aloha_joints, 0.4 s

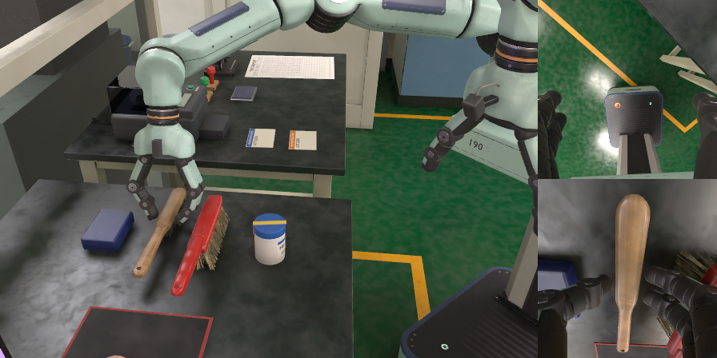R joints 29 65 23 41 -49 75 -169, 792 -452 841, 19 20 -96, -71 71 0, 37, tips 0 -29 176, 15 30 178, -15 30 178. L joints -30 30 -2 99 -39 73 109, 531 32 1046, 0 0 -100, 0 -100 0, 152, tips 0 92 177, 15 -91 178, -15 -91 178. Torso joints 506. Camera 1115 310 1442, -50 -67 -55, -79 61 -1
[-0.516, 0.532, -0.031, 1.727, -0.685, 1.267, 1.895, 1.00, 0.000, 0.092, 0.177, 0.015, -0.091, 0.178, -0.015, -0.091, 0.178, 0.505, 1.132, 0.404, 0.719, -0.851, 1.316, -2.956, 0.24, 0.000, -0.029, 0.176, 0.015, 0.030, 0.178, -0.015, 0.030, 0.178, 0.506]

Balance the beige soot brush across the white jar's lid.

[-0.516, 0.532, -0.031, 1.727, -0.685, 1.267, 1.895, 1.00, 0.000, 0.092, 0.177, 0.015, -0.091, 0.178, -0.015, -0.091, 0.178, 0.506, 1.133, 0.404, 0.722, -0.850, 1.309, -2.953, 0.20, 0.000, -0.025, 0.177, 0.015, 0.026, 0.178, -0.015, 0.026, 0.178, 0.506]
